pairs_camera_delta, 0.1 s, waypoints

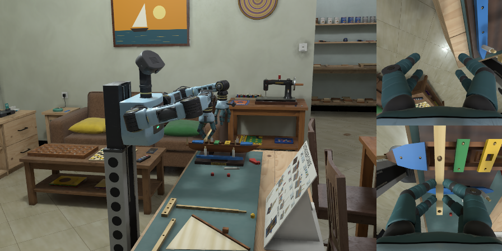R 102 57 2124, 2 97 23, 98 3 -20, 9, tips 19 -12 131, 19 14 131, -19 13 131, -19 -12 130. L 211 -25 2410, 2 97 23, -56 20 -80, 70, tips 19 43 132, 19 -44 132, -19 -42 131, -19 43 131. Base. Camera 687, -2 -97 -23

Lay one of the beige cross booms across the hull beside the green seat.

R: position x=-1 y=+12 z=+3 rotation rx=+0.1 ry=+0.4 rz=+0.3 grip=-9 thumb thumb_x=+0 thumb_y=+13 thumb_z=-5 index index_x=+0 index_y=-22 index_z=-11 middle middle_x=+0 middle_y=-22 middle_z=-11 ring ring_x=+0 ring_y=+20 ring_z=-10 | L: position x=+0 y=+0 z=+0 rotation rx=+0.3 ry=-0.5 rz=-0.1 grip=-1 thumb thumb_x=+0 thumb_y=+0 thumb_z=+0 index index_x=+0 index_y=+0 index_z=+0 middle middle_x=+0 middle_y=+0 middle_z=+0 ring ring_x=+0 ring_y=+0 ring_z=+0 | base forward=+0 left=+0 turn_left=+0.0
